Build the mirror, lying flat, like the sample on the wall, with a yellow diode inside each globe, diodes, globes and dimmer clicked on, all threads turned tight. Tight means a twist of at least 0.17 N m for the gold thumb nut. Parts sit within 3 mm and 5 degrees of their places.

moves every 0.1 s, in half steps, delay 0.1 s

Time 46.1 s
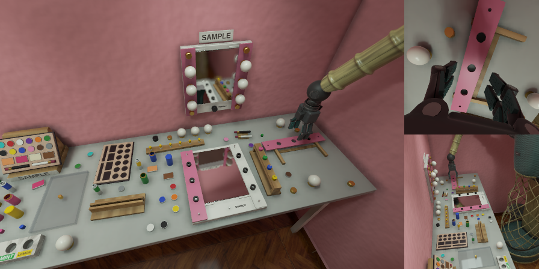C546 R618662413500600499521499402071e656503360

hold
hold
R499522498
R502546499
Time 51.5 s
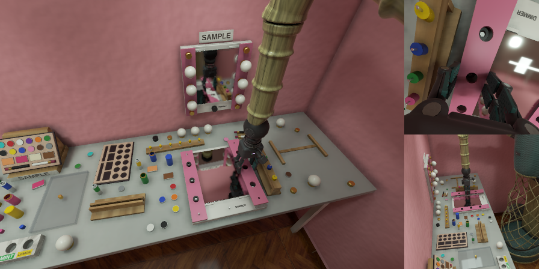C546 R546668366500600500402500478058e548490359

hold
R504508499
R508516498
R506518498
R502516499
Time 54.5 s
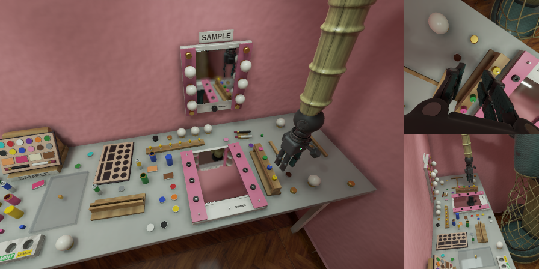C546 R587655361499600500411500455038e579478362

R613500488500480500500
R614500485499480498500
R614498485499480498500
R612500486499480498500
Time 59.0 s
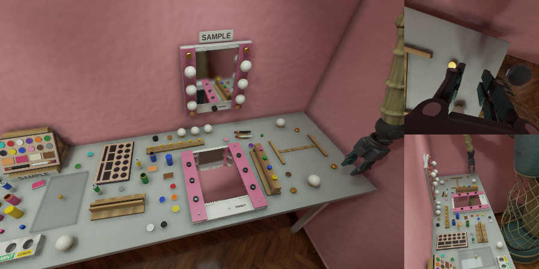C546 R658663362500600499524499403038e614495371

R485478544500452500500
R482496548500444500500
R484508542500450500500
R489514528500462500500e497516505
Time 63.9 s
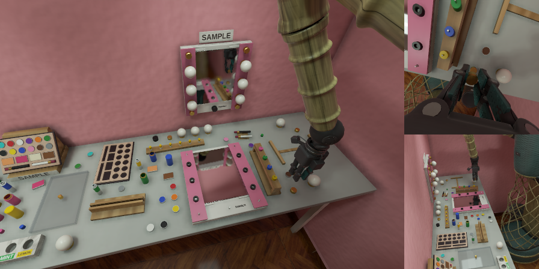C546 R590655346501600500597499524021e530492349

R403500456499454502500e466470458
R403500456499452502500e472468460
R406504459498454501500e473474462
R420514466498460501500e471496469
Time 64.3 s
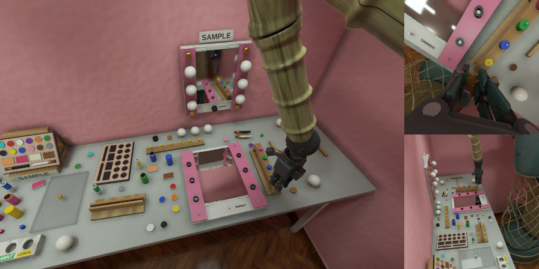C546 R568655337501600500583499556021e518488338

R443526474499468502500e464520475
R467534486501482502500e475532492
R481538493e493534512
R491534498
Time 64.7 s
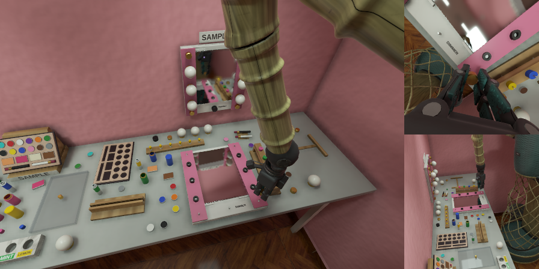C546 R555660331500600500567500574021e511490332

R498528499
R499520498
R499512498
R500506500
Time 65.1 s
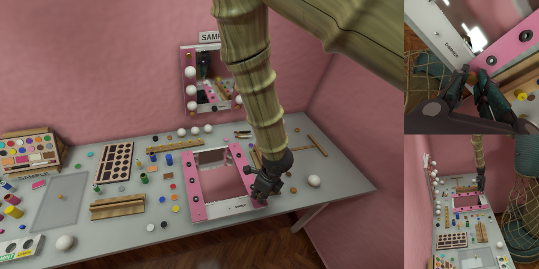C546 R554666330500600500567500574021e509497334

R501504502
hold
hold
R499498498
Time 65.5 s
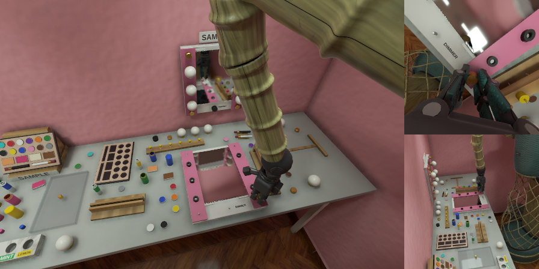C546 R554667330500600500567500574021e509498334

hold
hold
hold
R505508496
R509518494
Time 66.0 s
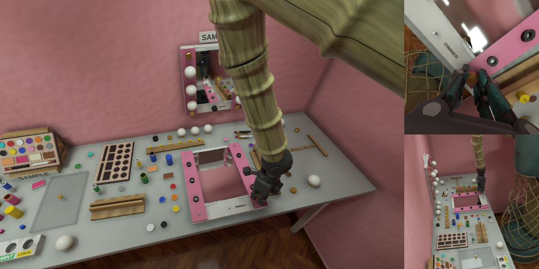C546 R554667330500600500567500574021e509498334

R507520494
R503516497
R499508498
R499502498
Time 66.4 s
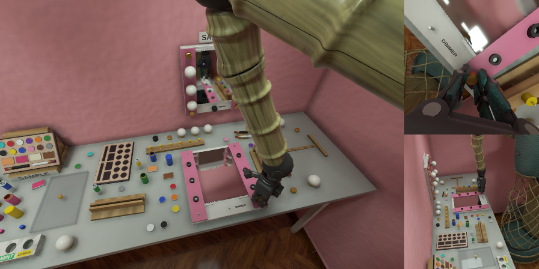C546 R555671329500600500567500574021e507503334

hold
hold
R499502498500546500500e541488536
R499502498500592500500
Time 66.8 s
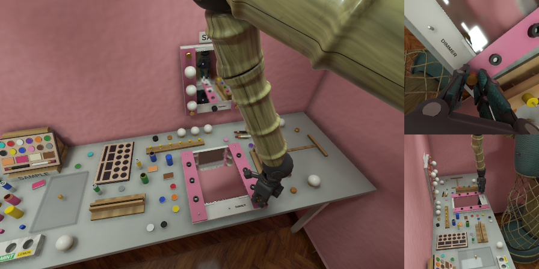C546 R555671329500600501570499572021e507503334

R501502498500610500500
R501502498501612502500e589482567
R501502496501612502500
R501502496499612502500
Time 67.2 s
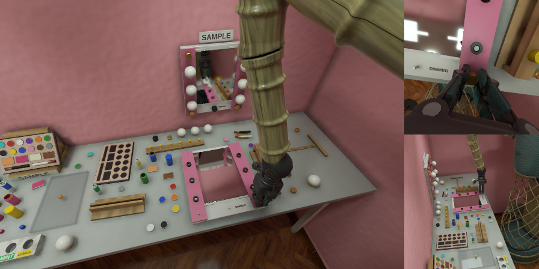C546 R555671330501600501600499499021e523499347

R501502496499612502500
R501502496499612502500
R501502496499612502500e588504549
R501502496501612502500e592508547
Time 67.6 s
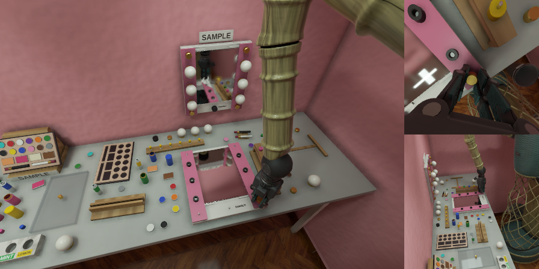C546 R555671330500600500567500425021e539497357

R501502496500612500500
R500502494501612502500
R500502494501612502500e605520544
R500502494499612502500
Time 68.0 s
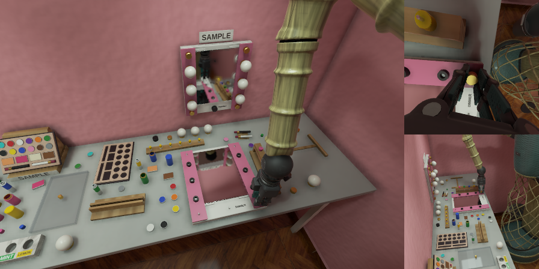C546 R555671330500600501490501401021e557498365

R500502494499612502500e623532539
R500504494498610501500e628542536
R500504492498612501500
R500504492501612502500
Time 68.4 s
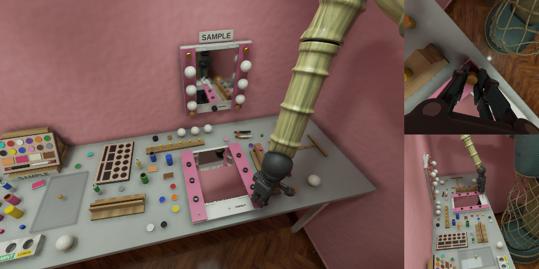C546 R555671330500600500420501440021e580504373

R500504492501612502500
R500504492499612502500e639574510
R500504492499612502500e631578502
R500504492499612502500e619578495
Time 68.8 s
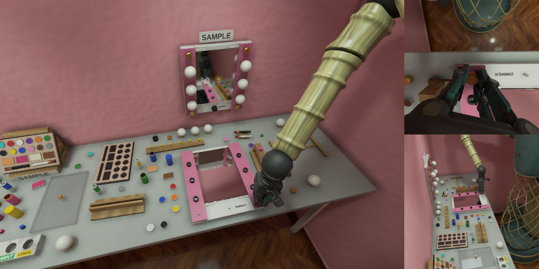C546 R555671330501600501402500518021e608516376

R500504492499612502500e606580487
R497504490499612502500e598576486
R497504490499612502500e586572483
R497504490499612502500e571564480
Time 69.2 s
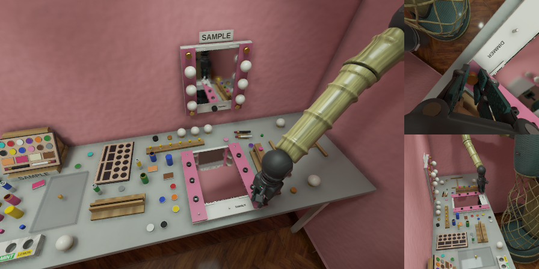C546 R555671330501600501447499585021e631531374

R499504490499612502500e565562478
R500504492498604501500e556558478
R500504492498564501500e534536487
R500504492498524501500
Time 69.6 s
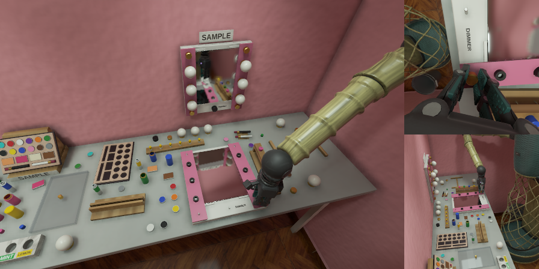C546 R555671330501600501521499598021e644543370

hold
hold
R500504492498500501515
hold
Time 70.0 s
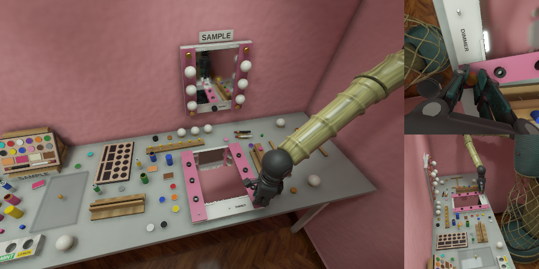C546 R555671330501600501525499597021e646545369

R498502494
R498498499
R498498501500494500500
R500500500500458500500
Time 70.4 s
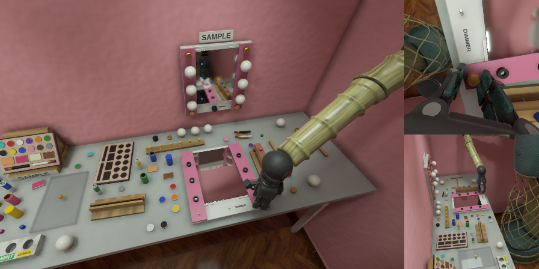C546 R555671329500600500524500597036e645545369

R500500500500418500500
R498498501500400500500
R498498501500398500500e445448517
R499498498500398500500
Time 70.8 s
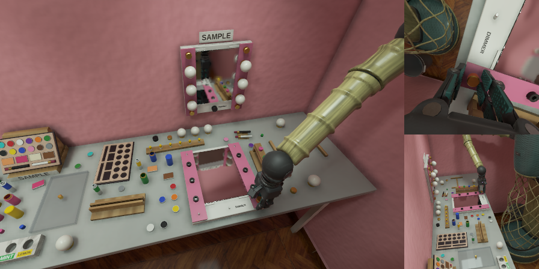C546 R555671329500600501466499594036e638538372

R500498500500398500500e431444515
R500498500500398500500
R498500501500398500500e409438510
R498498501499398498500e400438507
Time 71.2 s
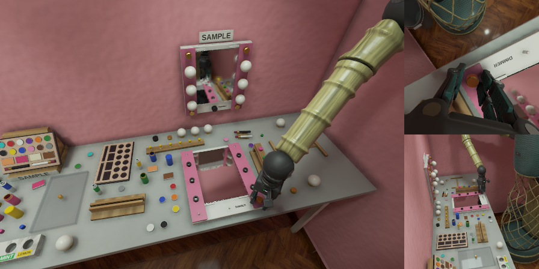C546 R555671329499600501410499543036e624526375

R500498500499398498500
R500498500500398500500
R500500500500398500500
R498500501499398498500e373448483
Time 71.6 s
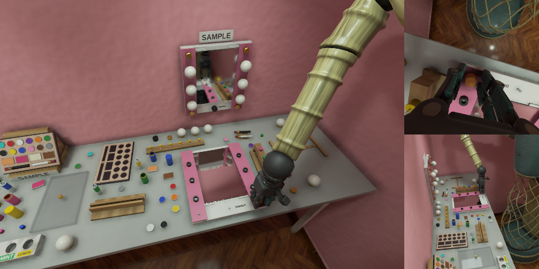C546 R555671329499600500405499468036e601513376

R498498499499398498500
R500498500500398500500
R500498500500398500500
R500500500500398500500e395476466
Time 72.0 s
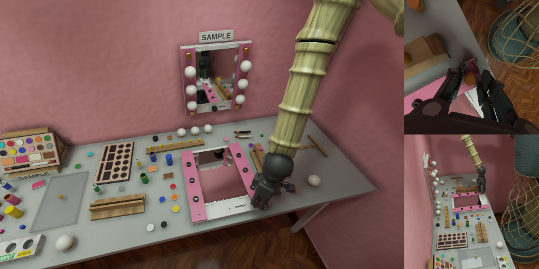C546 R555671329499600500455499411036e576503372

R500500500499406498500e413484470
R500500500501442498500
R500498500502480499500
R502500499
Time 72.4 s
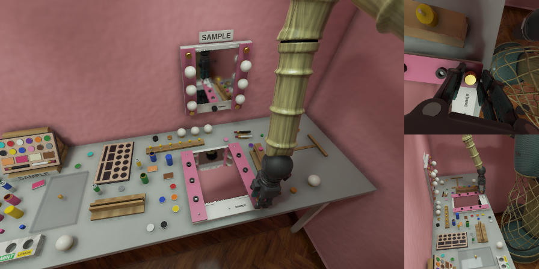C546 R555671329500600500508500400036e558499366

R500500500500502500464
hold
R500500500500500500500
R501498496
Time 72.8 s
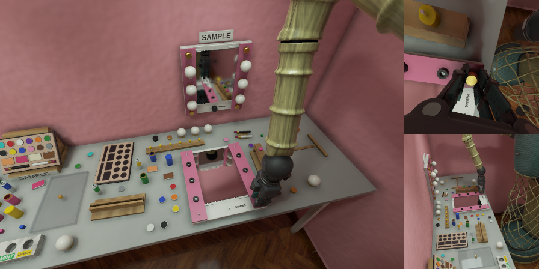C546 R555672330500600500508500400021e558499366

R501498496498508501500
R501500496498546501500
R500500494500586500500
R500500494500604500500
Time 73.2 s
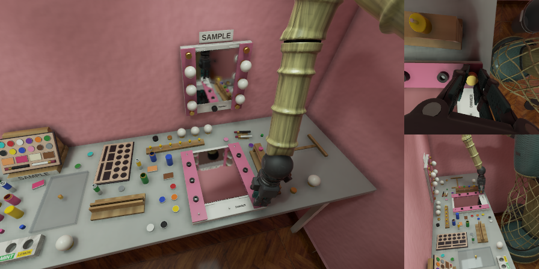C546 R555671330500600500486500401021e561500367

R500500494500608500500e613530533
R500500494500608500500
R500500494501608502500
R500500494501610502500e639558522
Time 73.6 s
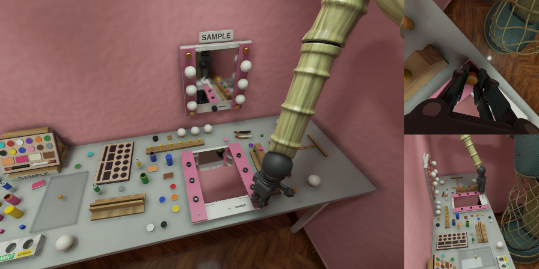C546 R555671330500600500420501441021e583505373

R500500494498610501500e639566514
R500500492498608501500
R500500492499608502500
R500500492499610502500e612570492
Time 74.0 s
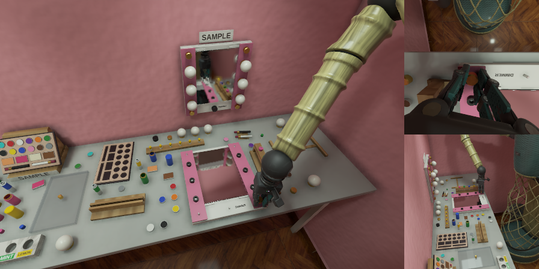C546 R555671330500600501401500517021e610517376

R500500492500610500500e605576488
R500500492500608500500
R500500492499608502500
R500500492498610501500
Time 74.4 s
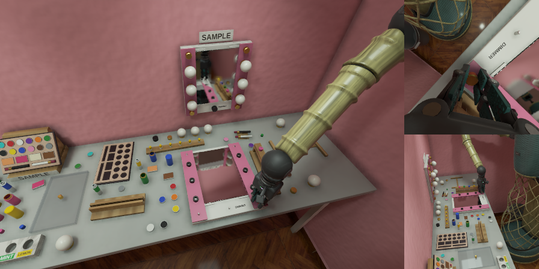C546 R555671330501600501444500583021e631532374

R500500492500610500500e565558480
R500500492500610500500e560560477
R500500494500608500500
R500500494500608500500
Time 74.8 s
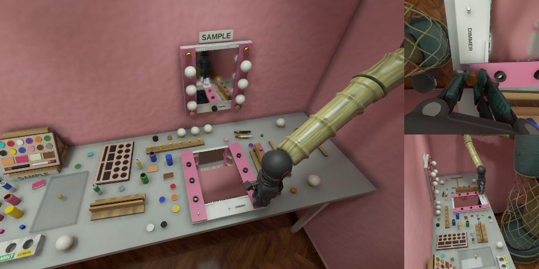C546 R555671330501600500521499598021e644544370

R500500492500608500500
R500500492500610500500e538544479
R500500492500610500500e537546477
R500500492500608500500
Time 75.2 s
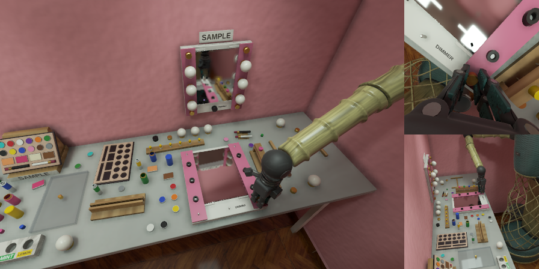C546 R555671330500600500585500553021e652553366

R500500492500608500500
R500500492500610500500
R500500492500610500500e526534481
R500500492499608498500e522536482
